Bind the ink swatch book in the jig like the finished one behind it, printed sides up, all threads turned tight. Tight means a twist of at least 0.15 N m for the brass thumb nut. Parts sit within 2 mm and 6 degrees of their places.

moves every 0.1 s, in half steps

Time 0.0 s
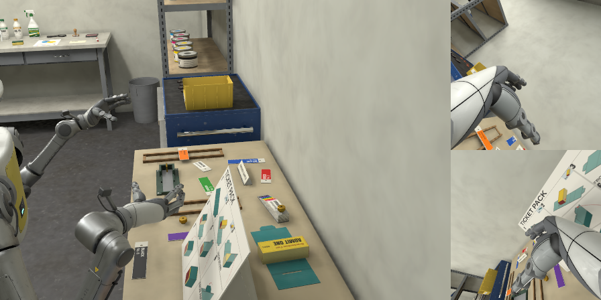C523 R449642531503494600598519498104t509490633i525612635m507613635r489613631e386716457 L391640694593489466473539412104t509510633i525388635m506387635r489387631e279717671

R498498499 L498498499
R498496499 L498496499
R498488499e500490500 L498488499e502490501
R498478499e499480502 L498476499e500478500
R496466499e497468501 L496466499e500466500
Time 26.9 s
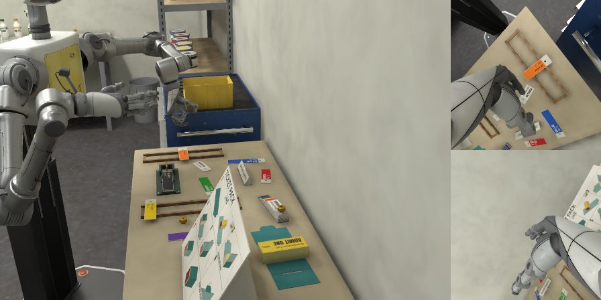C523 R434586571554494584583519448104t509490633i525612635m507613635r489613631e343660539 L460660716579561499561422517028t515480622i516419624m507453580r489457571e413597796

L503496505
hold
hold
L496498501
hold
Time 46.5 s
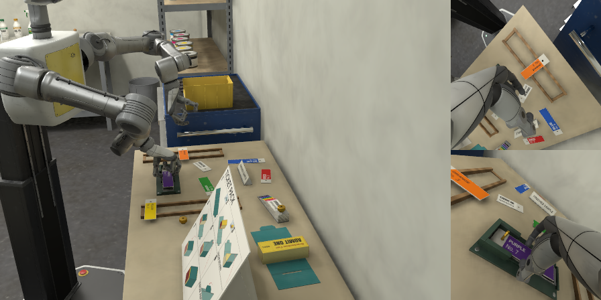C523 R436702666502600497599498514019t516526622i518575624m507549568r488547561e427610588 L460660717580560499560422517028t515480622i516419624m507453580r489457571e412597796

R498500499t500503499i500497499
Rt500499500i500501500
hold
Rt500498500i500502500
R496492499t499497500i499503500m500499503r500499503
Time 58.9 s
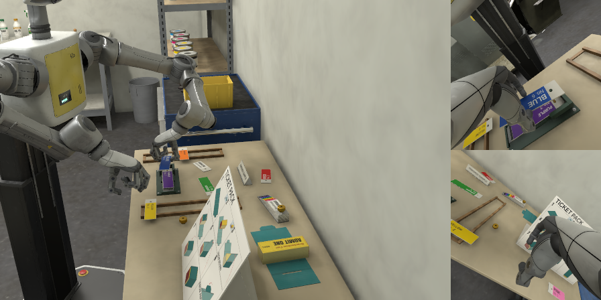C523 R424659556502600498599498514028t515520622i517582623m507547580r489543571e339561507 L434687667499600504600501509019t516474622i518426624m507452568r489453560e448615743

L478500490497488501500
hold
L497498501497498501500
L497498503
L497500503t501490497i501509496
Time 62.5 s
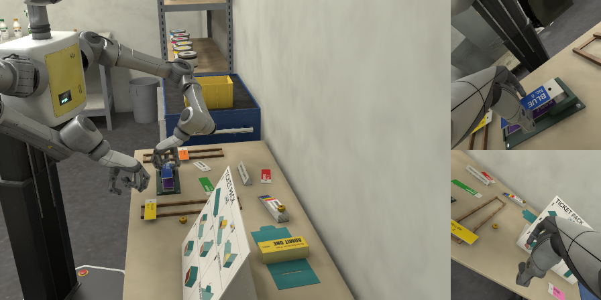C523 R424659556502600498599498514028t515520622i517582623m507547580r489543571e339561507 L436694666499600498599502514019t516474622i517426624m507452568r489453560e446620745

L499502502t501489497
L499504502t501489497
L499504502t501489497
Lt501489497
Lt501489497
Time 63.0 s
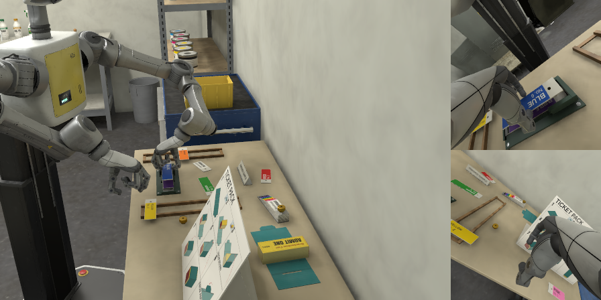C523 R424659556502600498599498514028t515520622i517582623m507547580r489543571e339561507 L436695665498600497599502514019t516474622i517426624m507452568r489453560e446621745

Lt501489497
Lt501489497
Lt501489497
L499496502498500499500t501489497
L499496502496500499500t501489497
L500494500494498498500t501489497
L500494500t501489497
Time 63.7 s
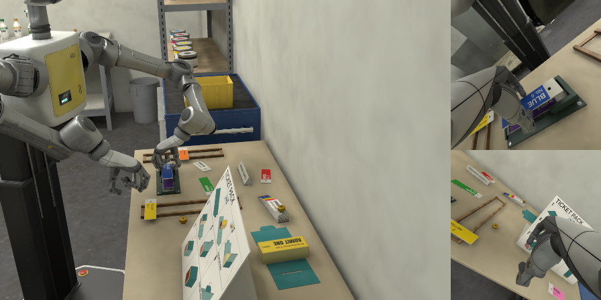C523 R424659556502600498599498514028t515520622i517582623m507547580r489543571e339561507 L437694665499600495599502515019t516474622i517426624m507452568r489453560e445620746

L501498503t500489497
L499502502498500499500t500489497
L499504502t500489497
L499504502t500489497
Lt500489497
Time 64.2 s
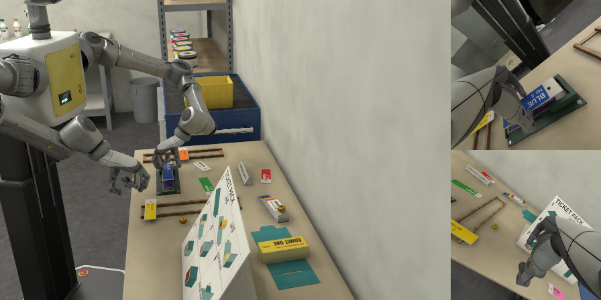C523 R424659556502600498599498514028t515520622i517582623m507547580r489543571e339561507 L437695665499600494599502515019t516474622i517426624m507452568r489453560e445621746

Lt500489497
Lt500489497
Lt500489497
Lt500489497
L497496503t500489497
L497494503t500489497
L496494505496500501500t500489497
L495494509494500500500t500489497
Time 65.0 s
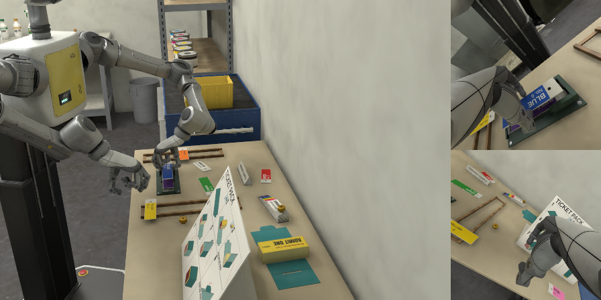C523 R424659556502600498599498514028t515520622i517582623m507547580r489543571e339561507 L437694665499600493599502515019t516474622i517426624m507452568r489453560e445621747

L495496509t500489497
L496498507t500489497
L497502503498500499500t500489497
L499504502t500489497
L499504502t500489497
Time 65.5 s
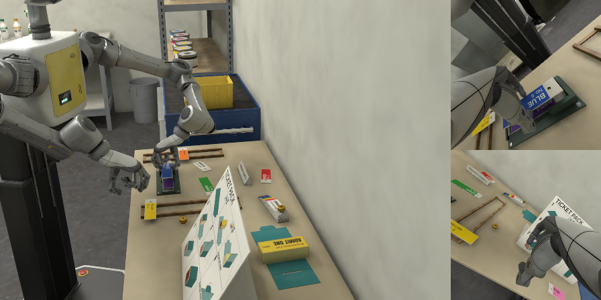C523 R424659556502600498599498514028t515520622i517582623m507547580r489543571e339561507 L436694666500600490599502515019t516474622i517426624m507452568r489453560e444621749

Lt500489497
Lt500489497
L497500503t500489497
Lt500489497
Lt500489497
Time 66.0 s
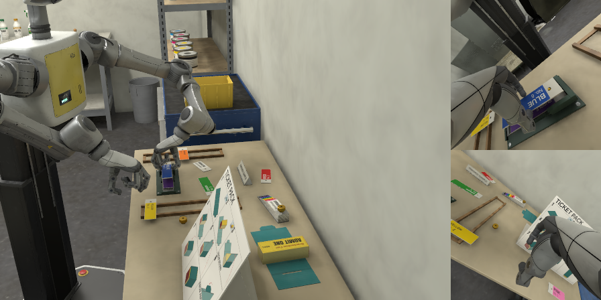C523 R424659556502600498599498514028t515520622i517582623m507547580r489543571e339561507 L436695666500600490599502515019t516474622i517426624m507452568r489453560e444621749

L499500502t500489497
L499504502t500489497
L499510502t500489497
L497518501t500489497
L497524501498500499500t500489497
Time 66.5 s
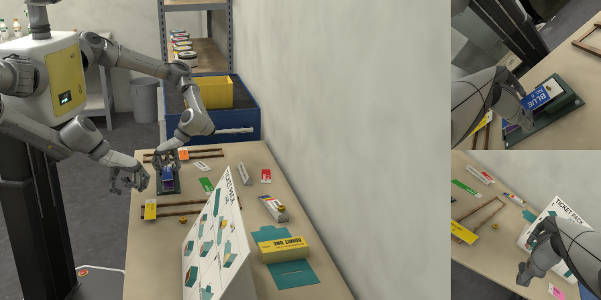C523 R424659556502600498599498514028t515520622i517582623m507547580r489543571e339561507 L436698666500600490599502515019t516474622i517426624m507452568r489453560e443622749

L499522504494500498500t500489497
L500516506490500499500t500489497
L498510506490500499500t500489497
L497506503490498499500t500489497
Lt500489497
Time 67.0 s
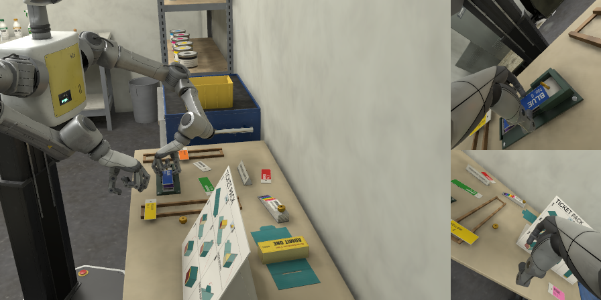C523 R424659556502600498599498514028t515520622i517582623m507547580r489543571e339561507 L436702666501598483599502516019t516474622i517426624m507452568r489453560e441625751

Lt500489497
Lt501490498i501507498
Lt500500501i499492503m500501509r500502508
hold
hold
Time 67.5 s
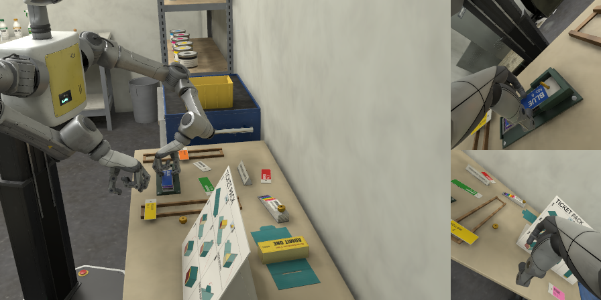C523 R424659556502600498599498514028t515520622i517582623m507547580r489543571e339561507 L436701666501598482599502516014t516472623i518430623m507453575r489455567e440625752

Lm500500505r500501505
Lt500498499
Lt500500499i499497500
L499498502506500500500t500504499i499494500
L498498499512502502500t499509499i499492500
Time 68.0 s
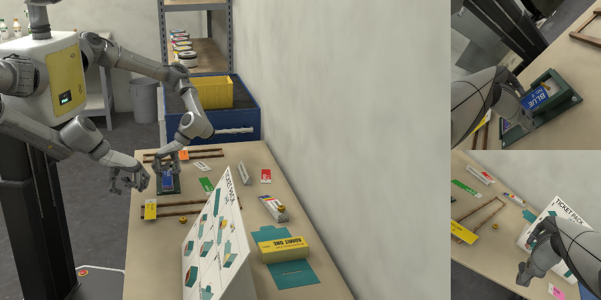C523 R424659556502600498599498514028t515520622i517582623m507547580r489543571e339561507 L436702667501599484599502516018t516473622i517425623m507453580r489456571e441625751

L499496497518502502500t499507500i499494500
L499498497520502503500
L500502500516502501500
L500504500508502501500
L497504503
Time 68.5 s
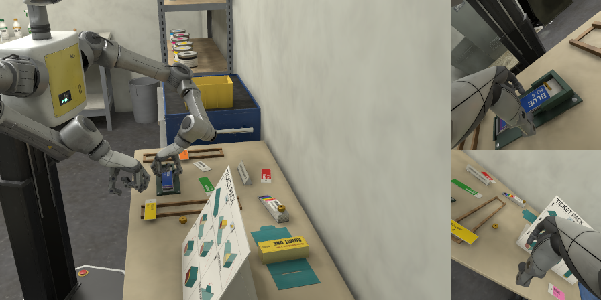C523 R424659556502600498599498514028t515520622i517582623m507547580r489543571e339561507 L436702666499600498599502514028t515480622i517419623m507453580r489456571e444624744

L497504501
L497502501500500500500
hold
L499498502
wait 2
Lt500499500i500501500
Lt501495500i501504500
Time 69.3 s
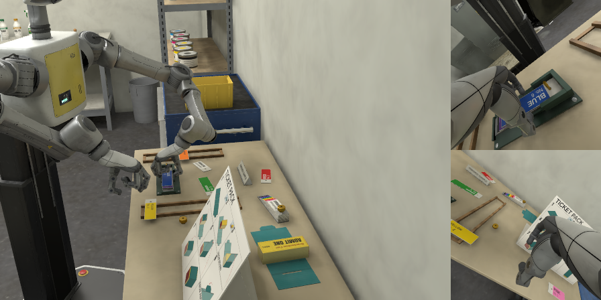C523 R424659556502600498599498514028t515520622i517582623m507547580r489543571e339561507 L436703666498600498599502514028t515480622i517419623m507453580r489456571e444624744

Lt501495500i501505500
Lt501495500i501505500
Lt500496500i500505500
Lt501496500
Lt500499500i500501500
Lt500496499i501504499m500500498r500500498
Lt500496499m500500497r500500497
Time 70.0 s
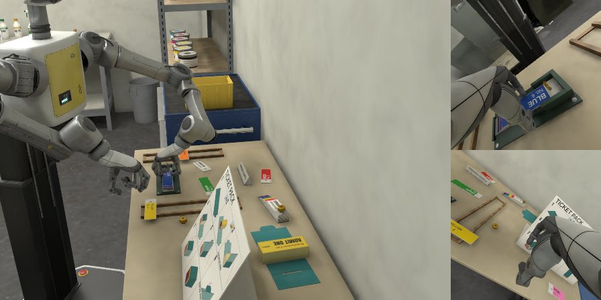C523 R424659556502600498599498514028t515520622i517582623m507547580r489543571e339561507 L436703666498600498599502514019t516474622i517425624m507453580r489456571e444624744

Lt501494499i501506499m500500496r500500497
Lt500494499m500500497r500500497
Lt500495499m500500498r500499498
Lt501494499i501506498m500500498r500499498
Lt501492498i501507497m500500498r500499498
hold
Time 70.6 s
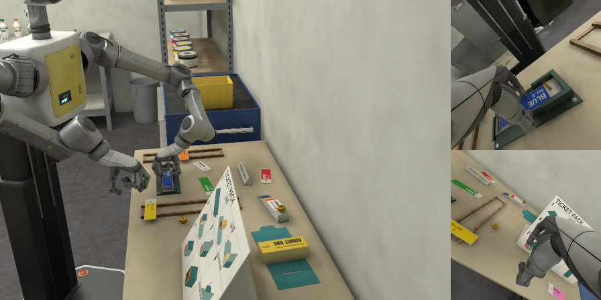C523 R424659556502600498599498514028t515520622i517582623m507547580r489543571e339561507 L436702666498600498599502514019t516474622i518426624m507453574r489455566e444624744

Lt501491498i501509497m500500497r500500498
Lt501490498i502510497r500499498
Lt501490498r500499498
Lt500496499i500504499m500500501r499500500
L499502504t500501500i499500500m500500502r500501502
Li500499500
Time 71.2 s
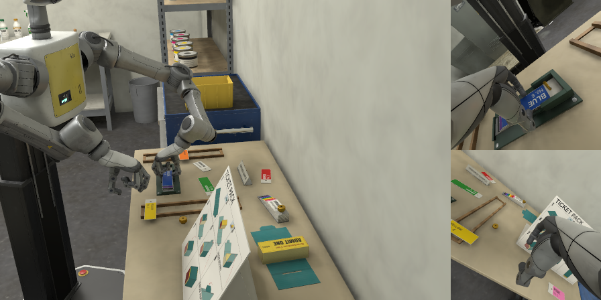C523 R424659556502600498599498514028t515520622i517582623m507547580r489543571e339561507 L436703666498600498599502514019t516474622i517425624m507453572r489455564e444624744

L499500502t500501500
L499494502t500502500i500498500
L497486501t500503500i500497500
L499470502t499505500i499494500m500500501r500500501
L499450502500502500500m500500504r500501503
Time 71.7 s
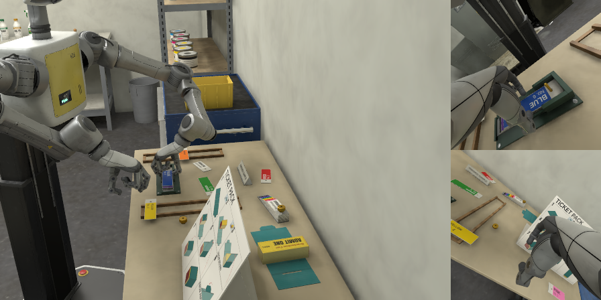C523 R424659556502600498599498514028t515520622i517582623m507547580r489543571e339561507 L436700666499600498599502514024t515477622i517421624m507453573r489455566e445623744

L504442499500514500500m500500505r500501504
L511450499500528500500m500500505r500501504
L519466494500544500500
L526484492502558501500r500500502
L529496489502566501500m500500501
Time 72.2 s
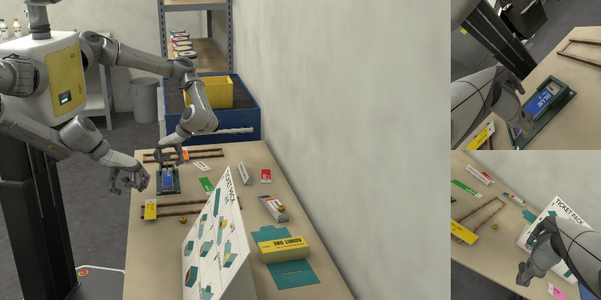C523 R424659556502600498599498514028t515520622i517582623m507547580r489543571e339561507 L440689665498600498599502484028t515480622i517418624m507453580r489457571e450616736

L531500489500570500500
L531500489501570498500
L531500489501570498500
L531500489501572498500
L531500489501572498500e510466432
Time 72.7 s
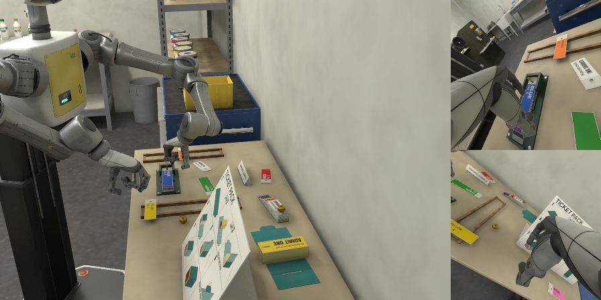C523 R424659556502600498599498514028t515520622i517582623m507547580r489543571e339561507 L449690662497600499571502429028t515480622i517418624m507453580r489456571e454611718

L531500489501572498500e511450434
L532500492501570498500e509452442
L532500492501570498500
L530500491500570500500
L530498491500570500500
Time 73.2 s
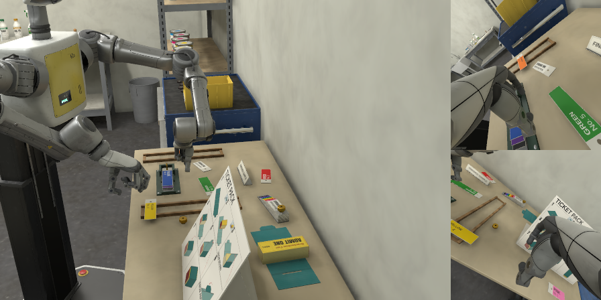C523 R424659556502600498599498514028t515520622i517582623m507547580r489543571e339561507 L457690659497600501515502401028t515480622i517418624m507453580r489456571e456600705

L531498489501570498500
L528500491499570497500
L528500491499570497500
L530502491500570500500
L530504491500570500500
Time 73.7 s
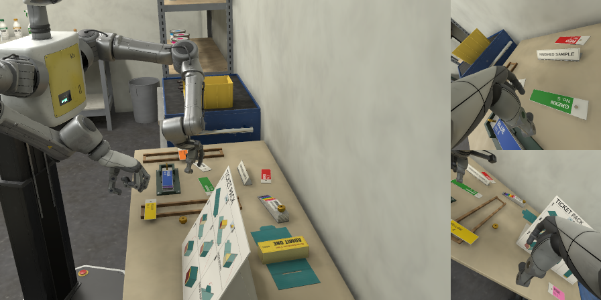C523 R424659556502600498599498514028t515520622i517582623m507547580r489543571e339561507 L465690656499600502458502409028t515480622i517418624m507453580r489456571e457592701

L530506491498570499500
L530508491499570497500
L530508491499566497500
L528508492498562499500
L521506494498550499500
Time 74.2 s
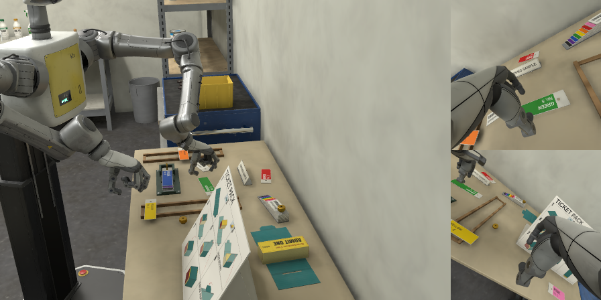C523 R424659556502600498599498514028t515520622i517582623m507547580r489543571e339561507 L474693653500600503411502455028t515480622i517418624m507453580r489456571e458585704

L514504496498534499500
L506502500498518499500
hold
hold
hold
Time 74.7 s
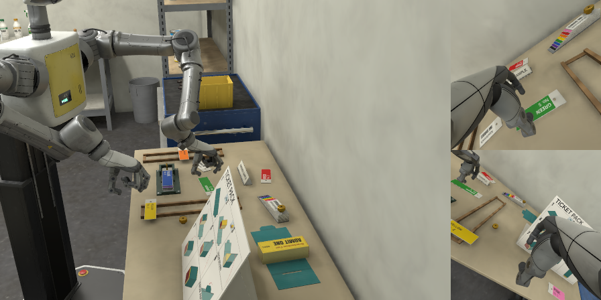C523 R424659556502600498599498514028t515520622i517582623m507547580r489543571e339561507 L476694652501600502404502471028t515480622i517418624m507453580r489456571e458584706

L497508503500500500500
L497520503
L497536503
L499546504
L497546503
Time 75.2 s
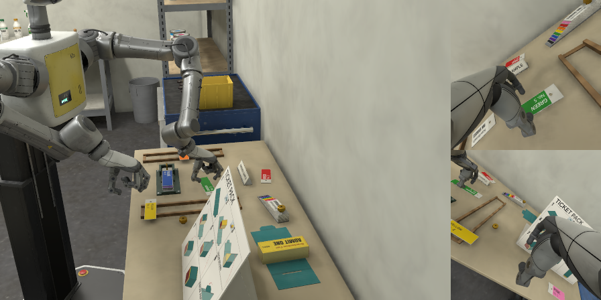C523 R424659556502600498599498514028t515520622i517582623m507547580r489543571e339561507 L476702653501600502404501471028t515480622i517418624m507453580r489456571e457589704

L497536503
L497522503
L499510502
hold
hold
hold
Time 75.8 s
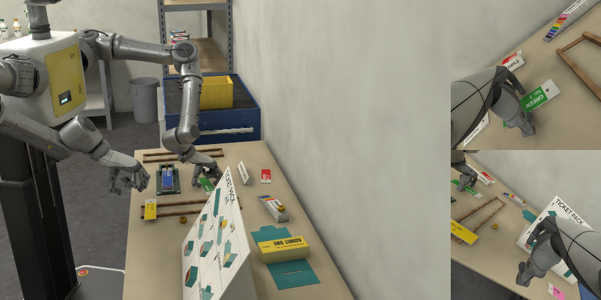C523 R424659556502600498599498514028t515520622i517582623m507547580r489543571e339561507 L476706653501600502404501471028t515480622i517418624m507453580r489456571e457594703

L497502501t500499500i500502500
Lt501495500i501505500
L499504502
Li501505500
L497504503t500496500i500505500
Lt501496500
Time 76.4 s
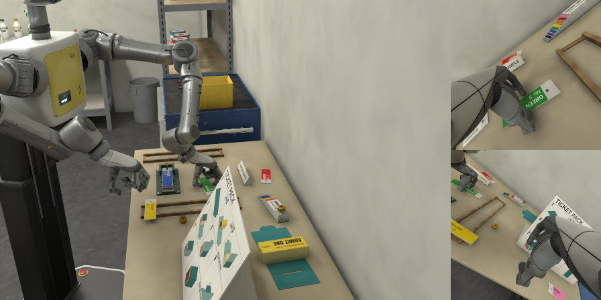C523 R424659556502600498599498514028t515520622i517582623m507547580r489543571e340561507 L476707652501600502404502471021t515476622i518424623m507453580r489456571e457594703

Lt501496500i500503500
Lt500498500
L499502504t500496499i501505499m500500498r500500498
L499500504t500496499m500500497r500500497
L499496504t500495499m500500496r500500497
L497490501t500495499m500500497r500500497
L497472501
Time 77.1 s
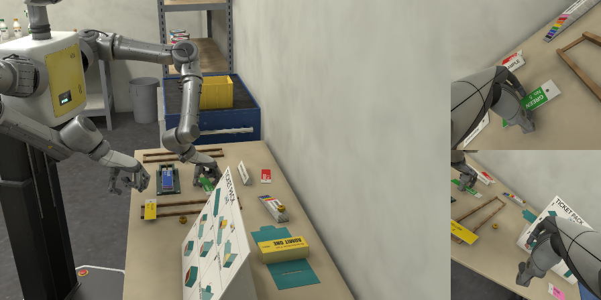C523 R424659556502600498599498514028t515520622i517582623m507547580r489543571e340561507 L476706653501600502404501471019t516475622i518426623m507453576r489456568e457593703

L497452503t500494499i500506498m500500498r500499498
L494438504500490500500t501493499i501507498m500500497r500499498
L485434506500478500500
L478442509500460500500t500491498i501509497m500500497r500499498
L471454511500444500500t500490498i501510497m500499498r500499498
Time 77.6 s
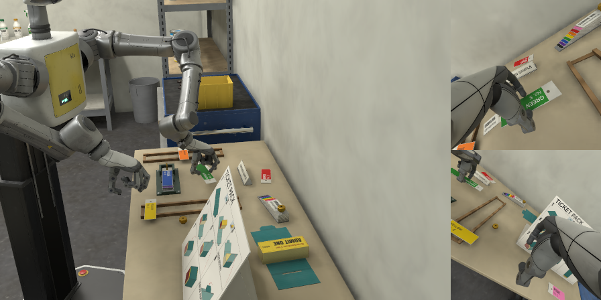C523 R424659556502600498599498514028t515520622i517582623m507547580r489543571e339561507 L474692653501600502410502457019t516475622i518426624m507453572r489455565e458584705

L464468513500434500500t501489497m500499498r500499498
L462478513500428500500t501488497i502511496m500499498r500500498
L461488515500426500500t501487497i502513495m500500498r500500498
L460496514500426500500t501487497m500500498r500499498
L459500516500426500500t501488497
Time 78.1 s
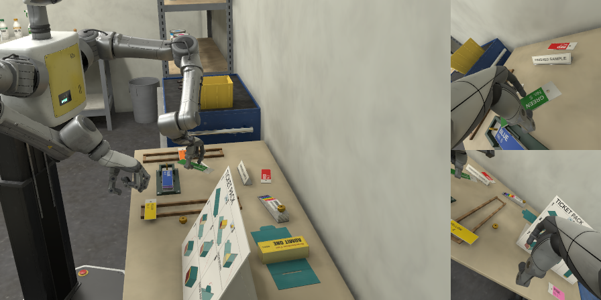C523 R424659556502600498599498514028t515520622i517582623m507547580r489543571e339561507 L464687656501600501453501412019t516474622i517426624m507452569r489454561e457589702

L460500514500426500500t501488497
L460500514500428500500t501488497
L461500515500428500500t501488497i502512496m500500499r500500499
L461500515500428500500t501488497
L461500516500426500500t501488497
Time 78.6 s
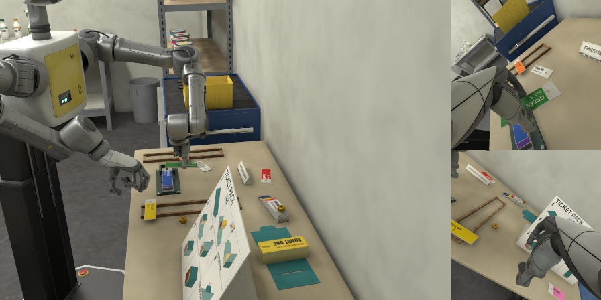C523 R424659556502600498599498514028t515520622i517582623m507547580r489543571e339561507 L454687659501600501517501401019t516474623i517426624m507452568r489453560e457599706

L461500516500428500500t501489497
L461500515500428500500t501489497i502511496
L461500515500428500500t501489497
L461498515500426500500t501489497
L460498514500426500500t501489497
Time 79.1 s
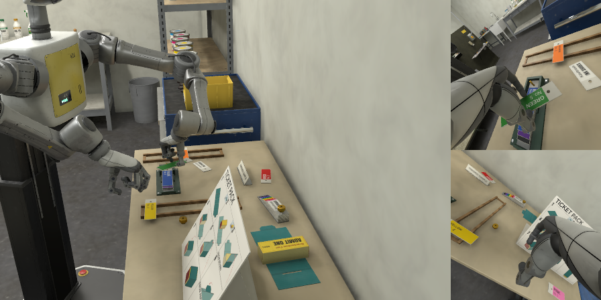C523 R424659556502600499599498514028t515520622i517582623m507547580r489543571e339561507 L445687662500600502569501428019t516474622i518426624m507452568r489453560e455607718

L460500514500428500500t501489497
L461500516500428500500t501489498e487518570
L461500515499428502500t501489498e484516573
L464500513499432502500t501489497
L468500513500440500500t501490497
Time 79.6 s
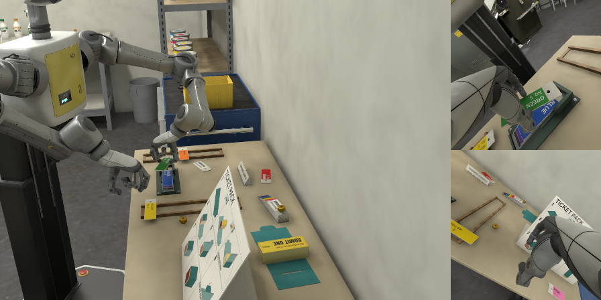C523 R424659556502600498599498514028t515520622i517582623m507547580r489543571e339561507 L435687665498600504599502490019t516474623i518426624m507452568r489453560e452611736

L475498511500454500500t501490497i501510496
L483498507497472501500t501491497
L492500504497486501500t501491497
Lt501491498
Lt501489497
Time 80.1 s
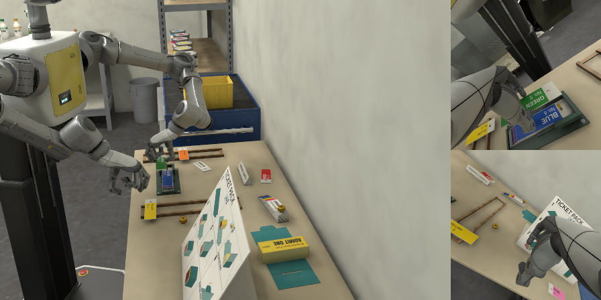C523 R424659556502600498599498514028t515520622i517582623m507547580r489543571e339561507 L431687667497600503599502514019t516475622i518426624m507452568r489453560e449612744

Lt501489497i502511496
Lt501489497
L503506503t501489497
L511516506503500499500
L519526506504500499500
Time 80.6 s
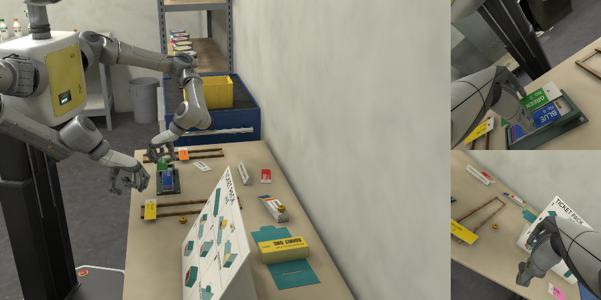C523 R424659556502600498599498514028t515520622i517582623m507547580r489543571e339561507 L432688667497600504599502514019t516474622i518426624m507452568r489453560e449613744

L523528506
L515522505502500501500
L507514504
L501510503
L499508502
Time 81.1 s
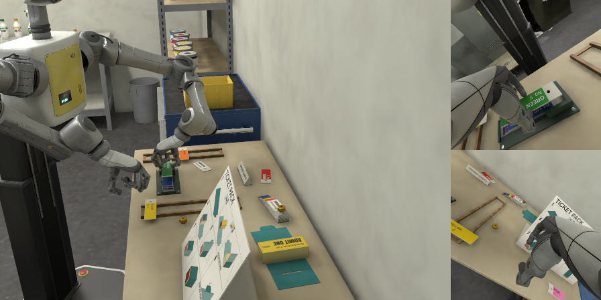C523 R424659556502600498599498514028t515520622i517582623m507547580r489543571e339561507 L436694668497600506599502514019t516474622i518426624m507452568r489453560e449616742

L499506502
L499504504
hold
hold
hold
L497504501
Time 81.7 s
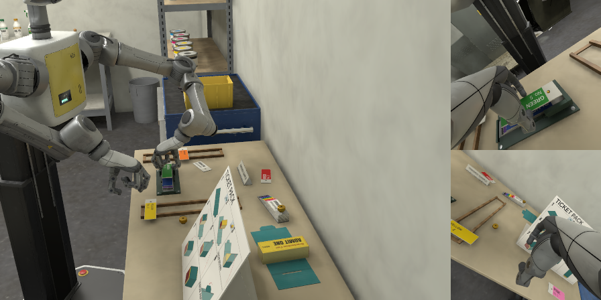C523 R424659556502600498599498514028t515520622i517582623m507547580r489543571e339561507 L436695668497600506599502514019t516474622i518426624m507452568r489453560e448616742

L497510501
L499518502
L499522502
L497520501494500498500
L497516503491498497500
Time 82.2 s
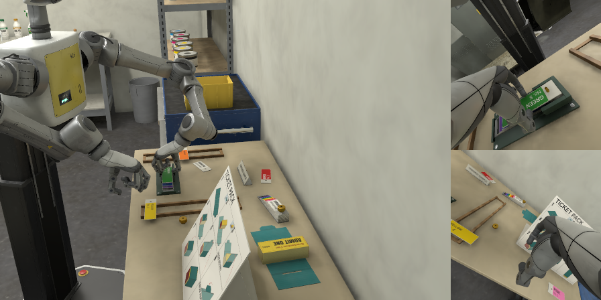C523 R424659556502600498599498514028t515520622i517582623m507547580r489543571e339561507 L436699668497600506599502514019t516474622i518426624m507452568r489453560e448619741

L498508506488498498500
L498504506490500499500
hold
hold
hold
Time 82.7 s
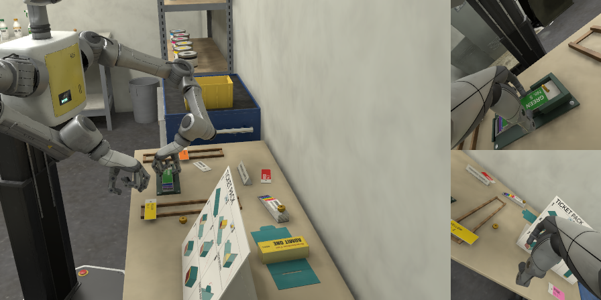C523 R424659556502600498599498514028t515520622i517582623m507547580r489543571e339561507 L436701668498600498599502515019t516474622i518426624m507452568r489453560e446620744

hold
L499500502t502492498i501508497
Lt500497499i500503499
Lt500501500i500499500
L497496501
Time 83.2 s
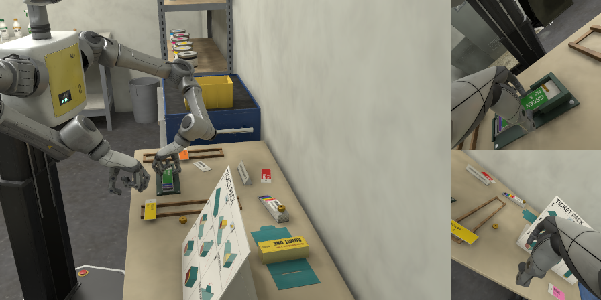C523 R424659556502600498599498514028t515520622i517582623m507547580r489543571e339561507 L436701668498600498599502515020t516475622i518426624m507452568r489453560e446620744

L497490501t500502500i500498500
L499482502t499503500i499496500m500501504r500501503
L498466499t499505500i499494500m500502507r500501505
L498454493m500502508r500501506
L495452471t500502500m500500507r500501506
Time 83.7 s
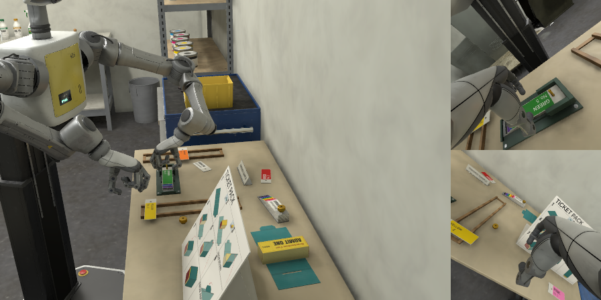C523 R424659556502600498599498514028t515520622i517582623m507547580r489543571e339561507 L436694666499600498599502515027t515480622i517419624m507454575r489455566e447617745

L491458444m500499505r500501505
L486476411r500502504
L485490387500502500500m500500502r500501503
L482500376
L481500373
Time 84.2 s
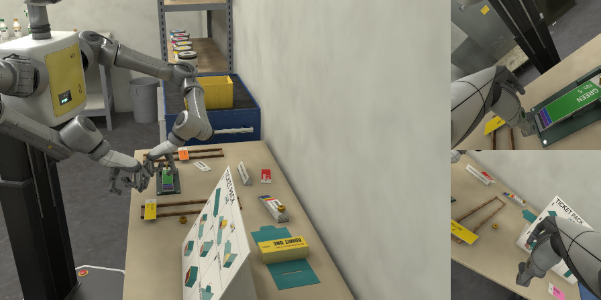C523 R424659556502600498599498514028t515520622i517582623m507547580r489543571e340561507 L433690640498600499599502514027t515480622i517419624m507453580r489456571e451618724

L479502375498500499500
L480504377
L483512387
L486516403
L489514431496502499500
